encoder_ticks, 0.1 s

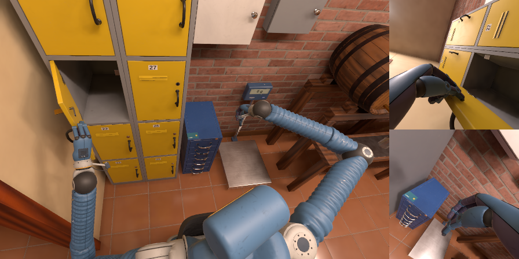R joints 113 60 -93 121 -110 78 -117, 678 -263 389, 0 0 -100, 100 0 0, 24, tips 14 22 145, 23 61 142, 6 61 142, -10 62 137. L joints 11 38 31 140 17 -29 5, 571 529 561, 95 32 1, -10 33 -94, 0, tips 15 -34 144, 16 -50 142, 6 -34 80, -9 -32 71. Torso joints 256. Camera -4 223 1269, 58 -19 -79, -16 -98 12
3337,2730,993,3424,797,2933,722,24,14,22,145,23,61,142,6,61,142,-10,62,137,2175,2480,2406,3645,2237,1714,2105,0,15,-34,144,16,-50,142,6,-34,80,-9,-32,71,256

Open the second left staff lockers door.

3338,2731,994,3426,797,2934,723,24,14,22,145,23,62,142,6,61,142,-10,62,137,2186,2452,2424,3651,2181,1671,2086,0,11,-31,143,16,-51,142,7,-33,84,-9,-32,71,256
